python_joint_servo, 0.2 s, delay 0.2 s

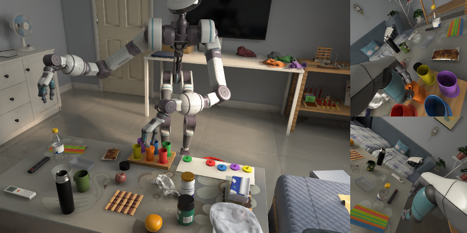R joints 19 51 47 89 60 -73 -16, 520 -852 354, 7 -1 -100, 96 -25 7, 27, tips 21 25 153, 22 90 154, 9 54 93. L joints 73 10 -64 85 33 -59 12, 707 -214 141, 0 -1 -100, -64 76 -1, 21, tips 21 -37 153, 30 -79 154, 6 -79 155. Torso joints 347. Camera 2145 -167 967, -91 7 -41, 6 100 3
right.servo_j([0.337, 0.890, 0.827, 1.546, 1.040, -1.271, -0.281])
right.gripper.move(0.027)
right.move_thumb(0.021, 0.025, 0.153)
right.move_index(0.022, 0.090, 0.154)
right.move_middle(0.009, 0.054, 0.093)
left.servo_j([1.280, 0.173, -1.115, 1.476, 0.569, -1.024, 0.212])
left.gripper.move(0.021)
left.move_thumb(0.021, -0.037, 0.153)
left.move_index(0.030, -0.079, 0.154)
left.move_middle(0.006, -0.079, 0.155)
torso.move(0.347)

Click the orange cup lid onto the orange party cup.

right.servo_j([0.339, 0.892, 0.822, 1.541, 1.040, -1.269, -0.282])
right.move_thumb(0.021, 0.026, 0.153)
right.move_middle(0.009, 0.054, 0.092)
left.servo_j([1.265, 0.165, -1.121, 1.434, 0.563, -0.986, 0.196])
left.gripper.move(0.022)
left.move_thumb(0.022, -0.036, 0.153)
